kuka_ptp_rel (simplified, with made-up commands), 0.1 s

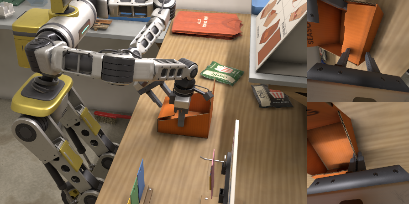R joints 100 25 -116 87 -77 71 56, 477 -113 56, -4 0 -100, 2 -100 0, 2. L joints 91 12 -110 120 -135 87 25, 402 2 64, 61 0 -79, -79 0 -61, 46. Torso joints 348. Base. Camera 631 -1392 950, -16 83 -53, 98 20 1

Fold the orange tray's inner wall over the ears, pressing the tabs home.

R: GRIP(0.0)
L: PTP_REL {A1 0.01, A2 0.84, A3 1.29, A4 -1.46, A5 3.36, A6 -1.76, A7 -2.67}
